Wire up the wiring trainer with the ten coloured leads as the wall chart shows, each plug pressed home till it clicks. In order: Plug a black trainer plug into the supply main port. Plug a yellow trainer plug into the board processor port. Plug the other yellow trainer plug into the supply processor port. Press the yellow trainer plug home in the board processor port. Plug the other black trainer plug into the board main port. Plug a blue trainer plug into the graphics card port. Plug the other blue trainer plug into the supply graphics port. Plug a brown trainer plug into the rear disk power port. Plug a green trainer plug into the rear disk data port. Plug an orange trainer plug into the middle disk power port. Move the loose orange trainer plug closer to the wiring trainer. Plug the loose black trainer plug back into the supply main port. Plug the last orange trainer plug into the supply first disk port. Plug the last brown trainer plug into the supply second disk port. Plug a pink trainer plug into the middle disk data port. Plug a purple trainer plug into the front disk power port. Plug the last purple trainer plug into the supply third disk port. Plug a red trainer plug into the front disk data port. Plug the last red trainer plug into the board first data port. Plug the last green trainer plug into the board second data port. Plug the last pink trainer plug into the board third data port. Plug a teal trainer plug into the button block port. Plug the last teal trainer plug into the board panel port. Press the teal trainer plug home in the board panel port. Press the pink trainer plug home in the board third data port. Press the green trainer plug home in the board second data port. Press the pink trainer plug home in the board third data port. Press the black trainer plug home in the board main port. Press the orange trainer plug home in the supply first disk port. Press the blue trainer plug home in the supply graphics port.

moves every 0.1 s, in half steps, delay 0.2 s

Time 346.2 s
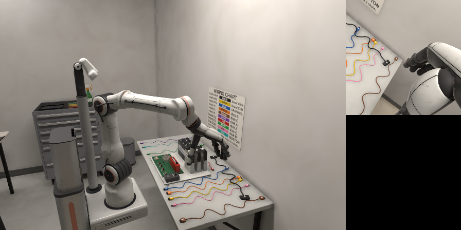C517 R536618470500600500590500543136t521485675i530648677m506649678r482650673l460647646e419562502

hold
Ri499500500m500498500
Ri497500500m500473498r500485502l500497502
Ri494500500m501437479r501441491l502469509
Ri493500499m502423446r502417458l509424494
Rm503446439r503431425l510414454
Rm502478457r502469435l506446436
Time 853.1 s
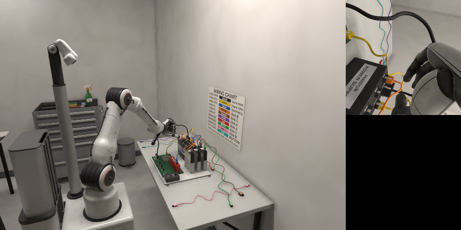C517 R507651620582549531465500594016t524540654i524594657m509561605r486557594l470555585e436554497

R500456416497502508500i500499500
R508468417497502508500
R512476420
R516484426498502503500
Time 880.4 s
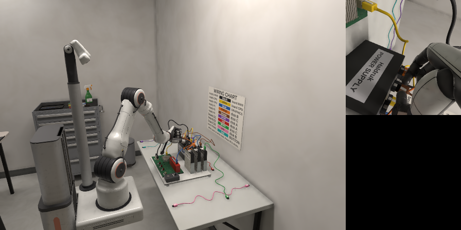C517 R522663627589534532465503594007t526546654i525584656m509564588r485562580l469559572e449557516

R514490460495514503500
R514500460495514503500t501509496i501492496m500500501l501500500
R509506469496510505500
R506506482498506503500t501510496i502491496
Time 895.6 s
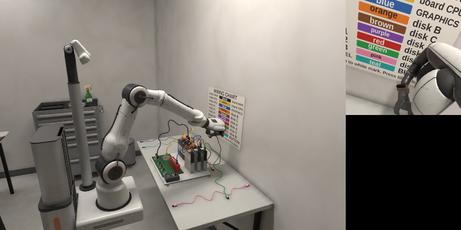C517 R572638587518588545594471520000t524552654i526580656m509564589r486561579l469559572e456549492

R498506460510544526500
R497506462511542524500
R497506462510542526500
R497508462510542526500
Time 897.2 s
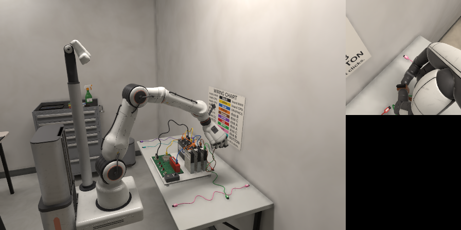C517 R571644564513583554566533432000t524552654i526580657m509564589r486561579l469559572e456549492

R488512467513540528500
R486512469513540528500
R484512472512540530500
R484514472511540532500
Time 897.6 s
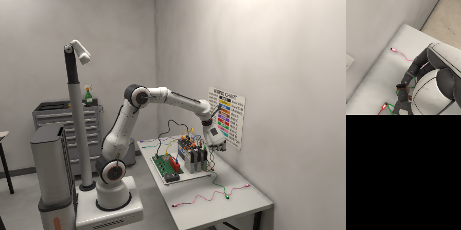C517 R569646558514581556542547422000t524552654i526580657m509564589r486561579l469559572e459550492

R483514474511538532500
R481516472512538533500
R480516474512538533500
R479518475511538534500
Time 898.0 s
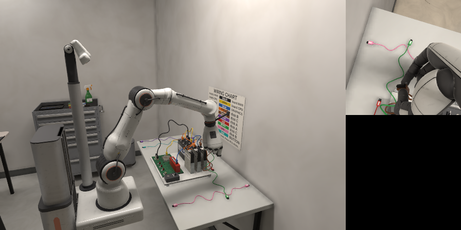C517 R566649553513579559506559420000t524552654i526580657m509564589r486561579l469559572e463552492

R477516477511536534500
R477518477511536534500
R477518477510536536500
R478520480511534537500
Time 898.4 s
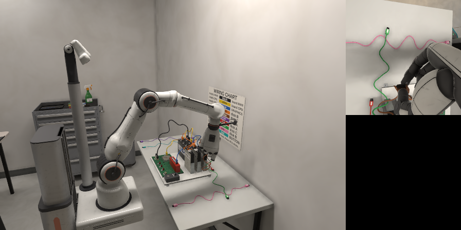C517 R561653548511577562468562428000t524552654i526580657m509564589r486561579l469559572e469555491

R477520481510534539500
R475520480510532539500
R477520481510532539500
R477522481510530539500
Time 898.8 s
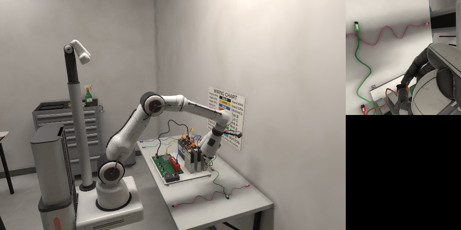C517 R556657544507576565435553445000t524552654i526580657m509564589r486561579l469559572e476559490

R474526482510530542500
R474526482510530542500
R475524483509528540500
R475526483509528540500
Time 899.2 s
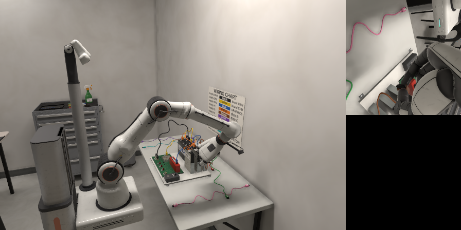C517 R551662541501572569412533467000t524552654i526580657m509564589r486561579l469559572e483564486

R472530483509528543500
R471532482509526543500
R471538482509524543500
R469544481506524543500
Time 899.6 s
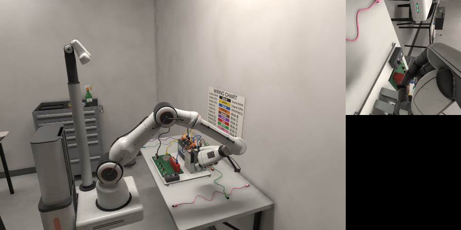C517 R545668538495568574401505489000t524552654i526580657m509564589r486561579l469559572e490570483

R468556479506522543500
R467566477506520541500
R476570479504514531500
R481568482501508521500
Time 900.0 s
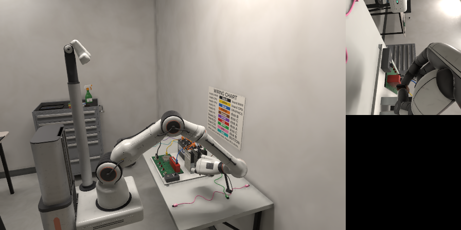C517 R538679534487561578404473506000t524552654i526580657m509564589r486561579l469559572e499579478

R487554487500504513500
R493538489499502507500
R496526492
R497516495499502502500
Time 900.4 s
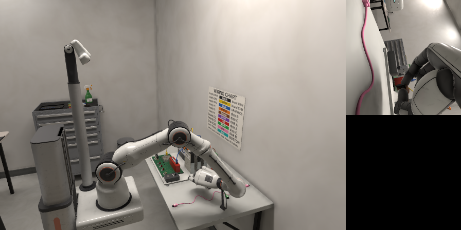C517 R535692530482558579410458511000t524552654i526580657m509564589r486561579l469559572e506591475

R497510498
R497506498
R498502499
hold
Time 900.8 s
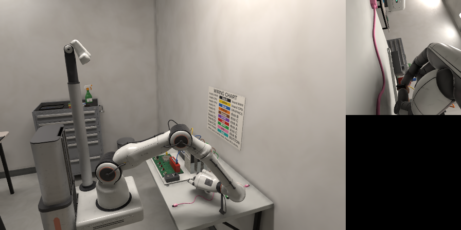C517 R535695529482558579411457512000t524552654i526580657m509564589r486561579l469559572e508594474

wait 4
R499498502
hold
hold
hold
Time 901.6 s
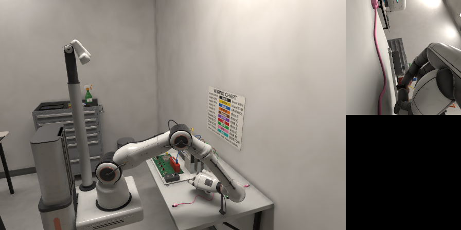C517 R535696529482558579411457512000t524552654i526580657m509564589r486561579l469559572e508594474

Rt501507498i501493497
Rt499500500i500499500
Rt500499500i500501500
Rt500498500i500502500
Rt501498499i500502499
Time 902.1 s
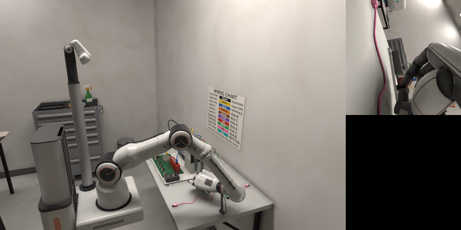C517 R535696530482558579411457512000t523552654i526580657m509564589r486561579l469559572e508594474

Rt500497499i499503499
Rt501492500i499509499m500499506r500498505l501498504
Ri499508500m500498510l500498504
Ri499505500m500498511r500497510l501497508
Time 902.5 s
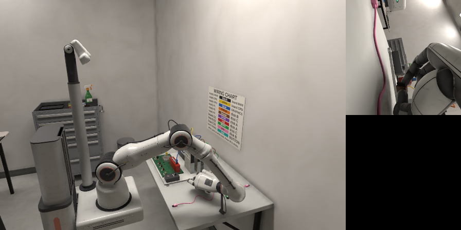C517 R535696530482558579411457512005t523548654i525584656m509564589r486561579l469559572e508594474

Rt500499500m499500508r500499506l500499505
Rm499500506r500500505l500500504
Rr500500503l501500502
Rt500501501r500500503l501500502
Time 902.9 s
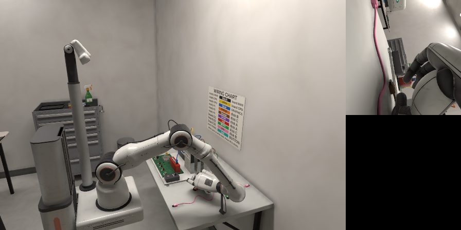C517 R535696530482558579411457512013t524542654i525591656m509562602r486558589l469556580e508594474

Rr500500503l501500502
R500498497m500501501r500499502l500500502
R502496497
R506494492r500499501l500499501
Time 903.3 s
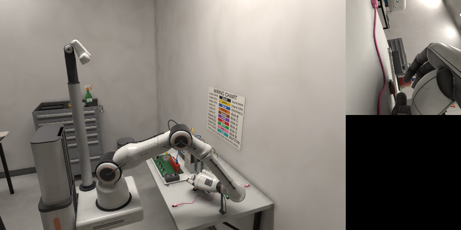C517 R535696530482558579411457512012t524543655i524591656m509561604r486558593l470556583e508594474

R507492488l501499501
R505486484
R505478478
R504468475
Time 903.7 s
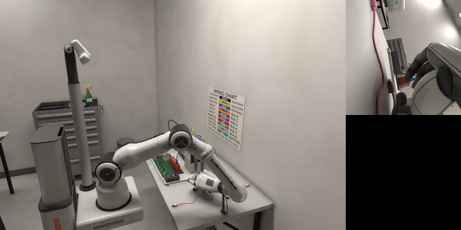C517 R536695528482558579411457512012t524543655i524591656m509562605r486557594l470555584e508594473

R506460474
R502468481
R499484492
hold
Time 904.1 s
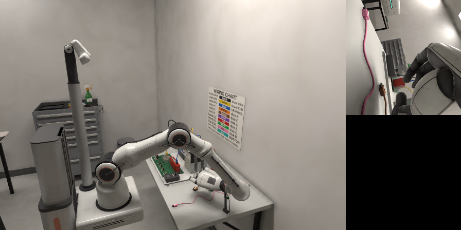C517 R538689523483558579411457512012t524543655i524591656m509562605r486557594l470555585e506591471

hold
hold
R498494499507498495500t499494500i499505500
R498488499514496486500
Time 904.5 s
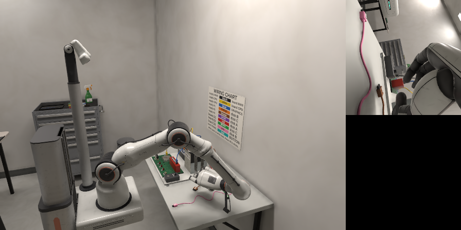C517 R538687522482558579411457512012t524543655i524591656m509562605r486557594l470555585e506590470

R497482500519494477500t500495500
R496480502522490472500
R494478501525488469500
R496478499527488466500
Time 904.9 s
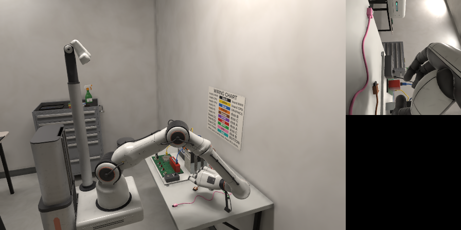C517 R538685522486553584406465506020t523537655i524596656m509562605r486557594l470555585e504588470

R496478502529486464500
R496480502530486465500
R496482502530486465500
R496484502530486465500
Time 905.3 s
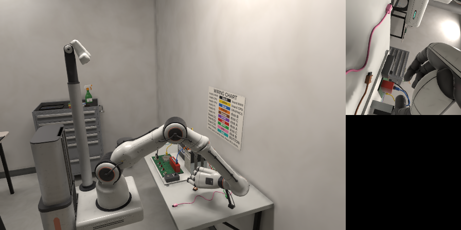C517 R537679523489535593401494490021t524537655i524596657m509562605r486557594l470555585e502584469

R498484503529484464500
R499484502529484464500
R499484502530484465500
R498486503530484465500
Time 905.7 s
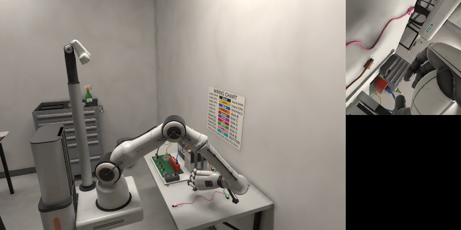C517 R537674524485516597405524481021t524537655i524596657m509562605r486557594l470555585e501582469

R498488503529484464500
R499488502529482464500
R499490502529482467500
R499492502529482467500
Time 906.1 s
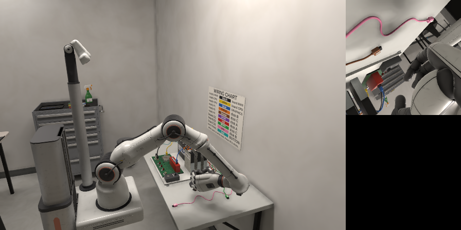C517 R536671524474499597418553479021t524537655i524596657m509562605r486557594l470555585e500581469

R500492503530482465500
R500492503530480465500
R500494503527480466500
R500494503527480466500
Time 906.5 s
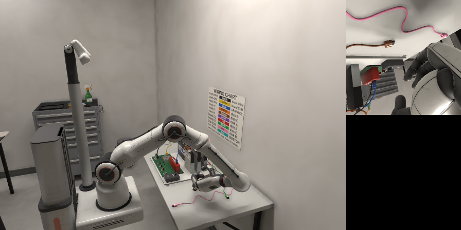C517 R535668524458485590437576483021t524537655i524596657m509562605r486557594l470555585e501582470

R500494503529480467500
R500496503528478468500
R500496503528478468500
R502496504529478467500
